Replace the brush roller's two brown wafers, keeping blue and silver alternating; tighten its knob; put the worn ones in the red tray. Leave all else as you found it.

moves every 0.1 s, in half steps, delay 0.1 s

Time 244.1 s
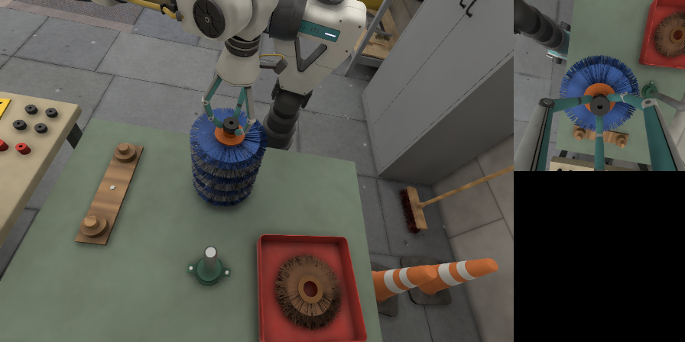C557 R503619356500600500453500412033t500478699i521511699m480512699e425563392

R502498502500652500500t500512497i483493495m514492496e495482520
R502498502500650500500i482493494m515491495
R502498502498650500500t500514496i481492494m516490495e497474524
R502496502498650500500
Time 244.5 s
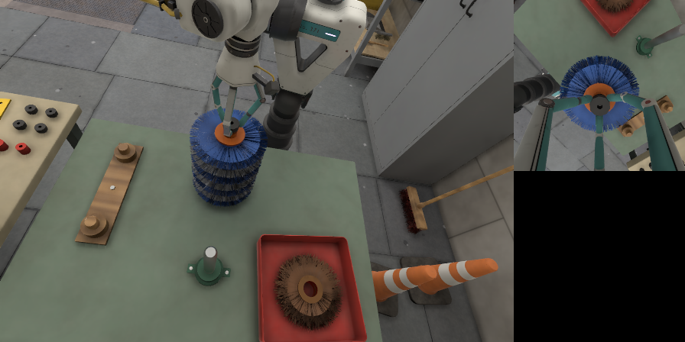C557 R503619355500600500402500479033t500478699i521511699m480512699e425560394

R500496502500652500500
R500498502500652500500e499480518
R502498502500652500500
R502498504500650500500e501478518
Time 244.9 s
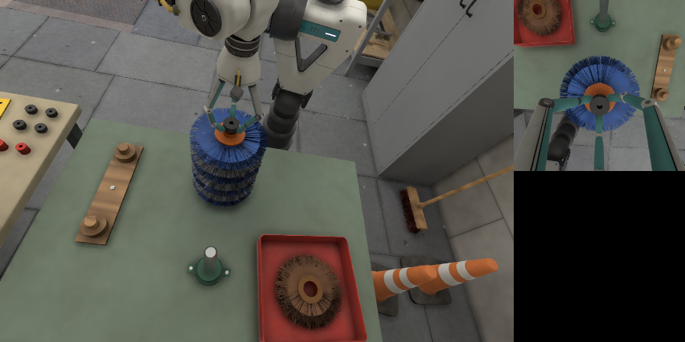C557 R503619355500600500420500561032t500478699i520511699m479511699e425556396

R502496504500650500500
R502496504500650500500e503476518
R502498504500652500500
R502498504500652500500e505474518
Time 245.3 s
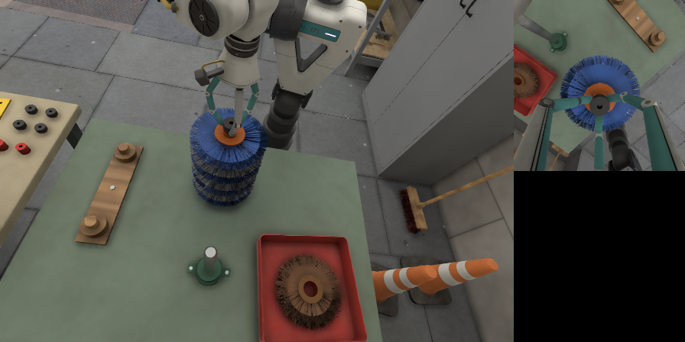C557 R503619355500600500494500600032t500478699i520511699m479511699e426551398

R502498504500650500500m517492494
R504496504500650500500e505472518
R504498504500650500500
R504496504500652500500e507472518
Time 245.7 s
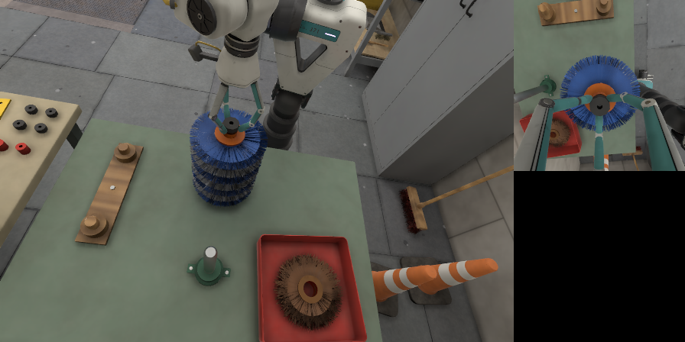C557 R503619355500600500572500570032t500478699i520511699m479511699e427547401

R504496504500652500500
R504496504500644500500e509472518
R504498502500602500500
R504496502500556500500
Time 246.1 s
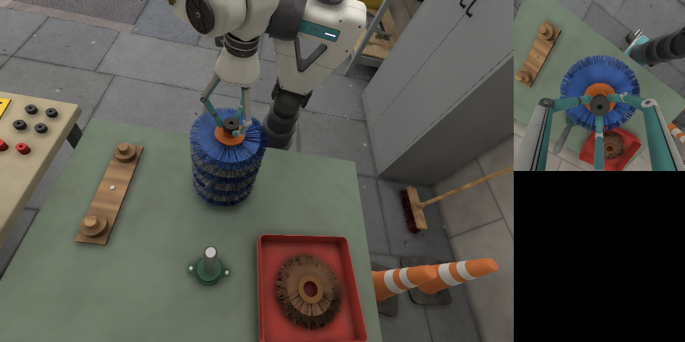C557 R503619355500600500600500491032t500479699i520511699m479512699e428542403

hold
hold
hold
hold
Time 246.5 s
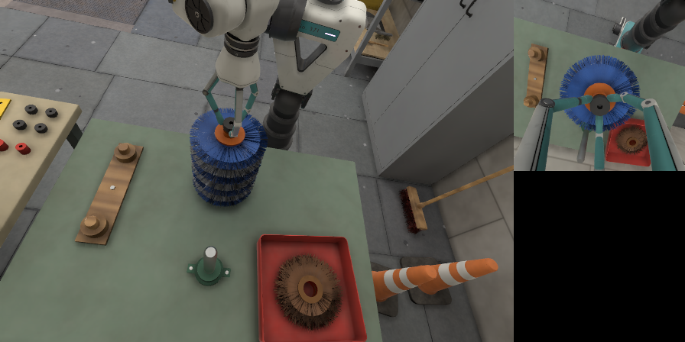C557 R503619355500600500595500467032t500479699i520511699m479512699e429540404

R504498502t500507498i490495497m509495497
Rt500501500i500500501m500500501
Rt500499500i501501500m499501500
R504498502500492500500t500498500i501501500m499501500
R506498502500454500500i502501499m499501499
R506496500500408500500t500498500i502501500m498501500e490522494
R504496500500372500500t500495500i504502500m496503500
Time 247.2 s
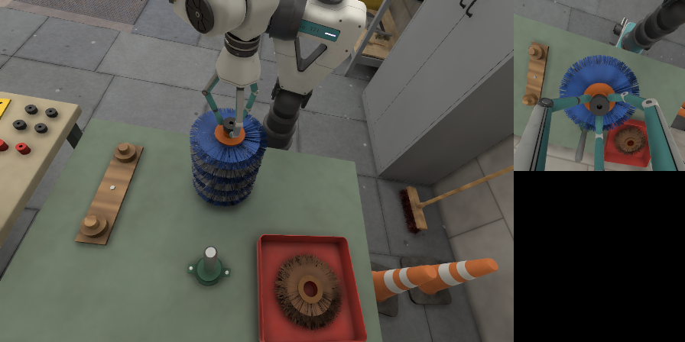C557 R503619355500600500597500474038t500476699i522512699m477513700e429540403

R502496500500356500500t500494500i503502500m497502500
R502498502500350502500t500496500e487534489
R502500502500350502500t500499500
R504498502500350502500
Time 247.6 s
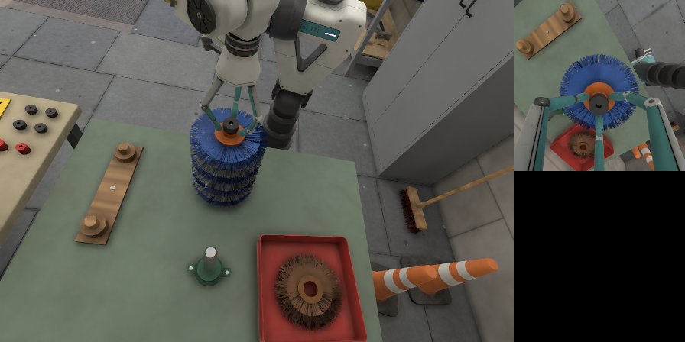C557 R503619355500600500588500548047t500470699i526514699m474515700e427545401

R504498502500350500500e488532491
R502498500500350500500
R502498502500350500500
R502498502500350500500e490532494
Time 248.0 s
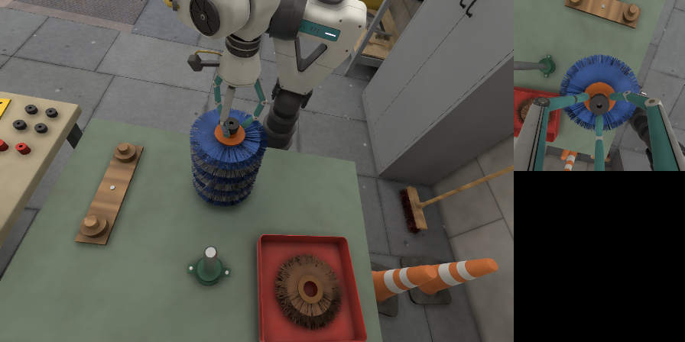C557 R503619355500600500521500598047t500470699i526514699m474515699e426550398

R502498502500348500500
R502498500500348500500e490528496
R504498502500348500500
R504498502500350500500
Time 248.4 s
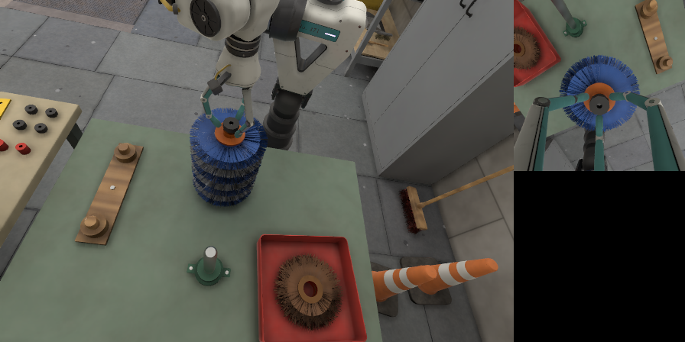C557 R503619355500600500439500579047t500470699i526514699m474515699e425554396

R504498502500350500500e494526494
R502498502500350500500
R502498502500350500500
R504498502500350500500e496528492
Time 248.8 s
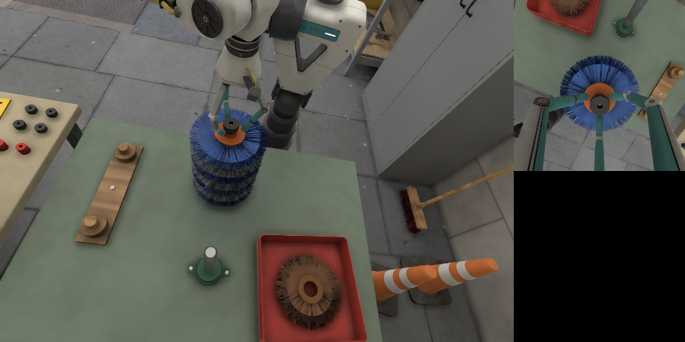C557 R503619355500600500400500506047t500470699i526514699m474515699e425558394

R502498500500350500500
R504498500500348500500e494524496
R502498502500348500500
R502498502500350500500
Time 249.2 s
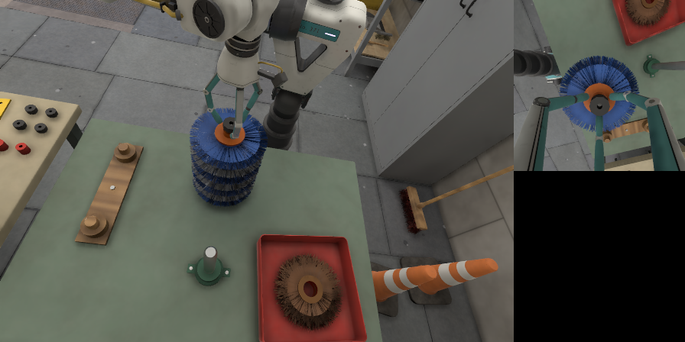C557 R503619355500600500431500428047t500470699i526514699m474515699e425562392

R504498502500350500500e494526496
R504498500500350500500
R504498502500356500500
R502498502500396500500
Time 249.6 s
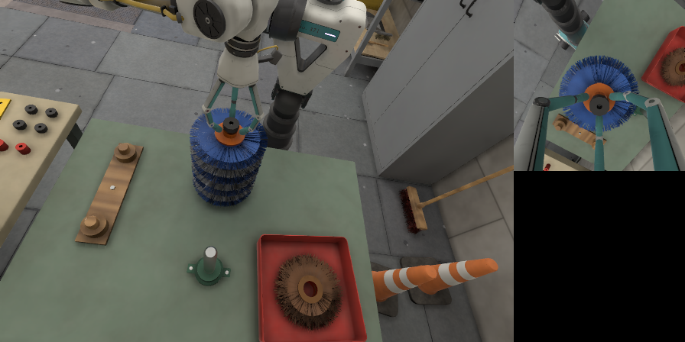C557 R503619355500600500510500400047t500470699i526514699m474515699e425566390

R502498502
hold
hold
hold
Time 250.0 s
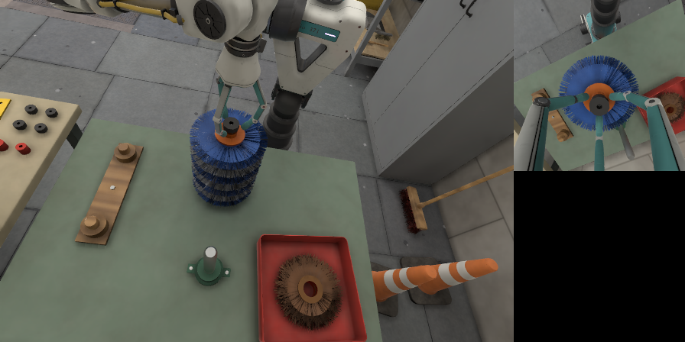C557 R503619355500600500552500415047t500470699i526514699m474515699e425569389

hold
Rt500505500i496498500m504498500
R504496502
Rt500505500i496498500m504498500
R502498502t500505500i496498500m504498500
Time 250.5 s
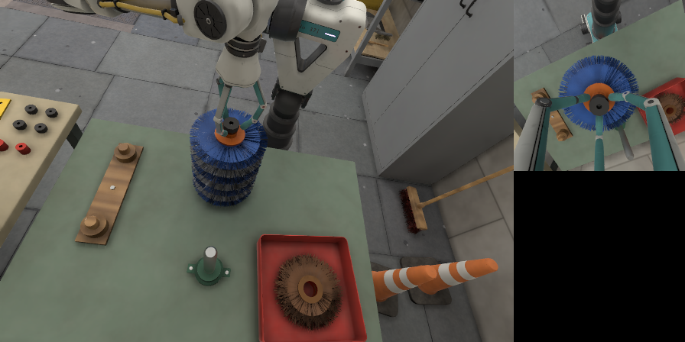C557 R503619355500600500552500415040t500474699i523513699m476514699e425569389

R502500502i496498500m504497500
R502500502500508502500t500499500i496498500m501500500e496498508
R504500500500546502500t500503499i497498499m504497499e494490510
R504498500500592500500t500508498i490494497m511493497
